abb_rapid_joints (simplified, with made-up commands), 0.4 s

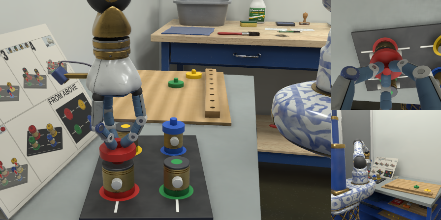R joints -55 54 -31 66 26 68 138, 516 368 114, -1 -1 -100, -40 -92 1, 10, tips 0 -12 146, 13 7 146, -11 7 146. Torso joints 579. Base. Camera 313 980 399, 18 -92 -34, -98 -19 0
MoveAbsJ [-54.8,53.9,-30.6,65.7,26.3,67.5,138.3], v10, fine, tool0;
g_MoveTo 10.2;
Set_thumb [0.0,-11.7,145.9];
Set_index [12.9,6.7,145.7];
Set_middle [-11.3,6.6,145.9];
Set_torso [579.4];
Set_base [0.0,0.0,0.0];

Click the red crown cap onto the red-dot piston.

MoveAbsJ [-54.7,53.9,-30.4,65.8,26.5,67.2,138.2], v10, fine, tool0;
g_MoveTo 0.0;
Set_thumb [0.0,-1.0,140.8];
Set_index [-1.4,-0.5,137.9];
Set_middle [2.5,-1.8,137.3];
Set_base [0.0,0.2,0.0];
